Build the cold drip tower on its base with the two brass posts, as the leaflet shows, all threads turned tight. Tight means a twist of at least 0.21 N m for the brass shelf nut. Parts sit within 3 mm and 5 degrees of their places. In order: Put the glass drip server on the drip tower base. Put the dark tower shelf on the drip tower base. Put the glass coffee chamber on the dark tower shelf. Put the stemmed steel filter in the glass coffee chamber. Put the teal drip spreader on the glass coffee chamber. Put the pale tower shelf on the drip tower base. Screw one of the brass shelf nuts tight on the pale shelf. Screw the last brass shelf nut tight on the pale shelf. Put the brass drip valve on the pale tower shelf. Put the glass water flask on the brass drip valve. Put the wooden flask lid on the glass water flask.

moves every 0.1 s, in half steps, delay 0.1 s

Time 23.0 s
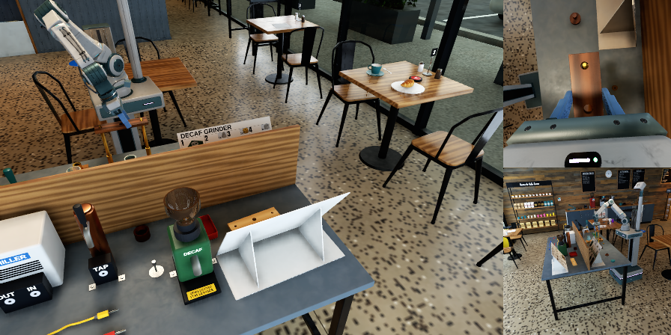C536 R367666560528595512539500408055e296569610

R500512500
R500512500
R500508500
hold
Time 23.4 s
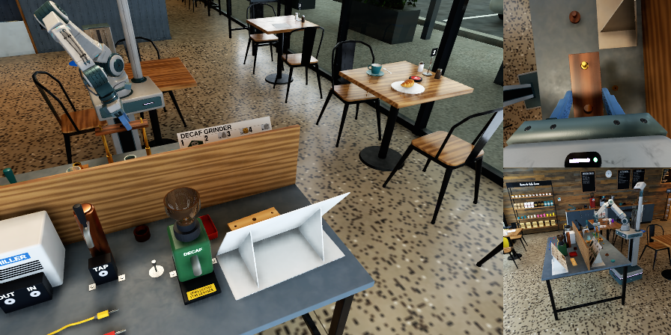C536 R367668560528595512539500408055e296570609

hold
R500526500
R500552500
R500570500e498532468
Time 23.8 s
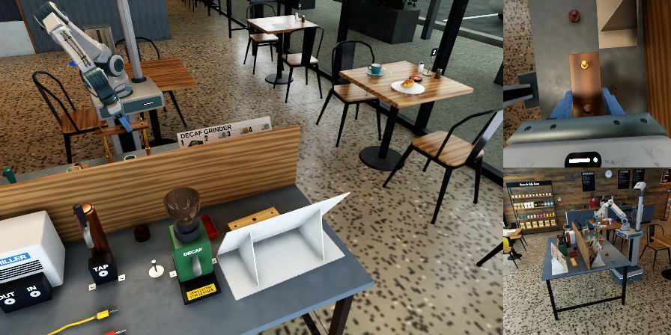C536 R367672561528595512539500408055e297571608

R498568500
R498568500
R500566500
R500564500
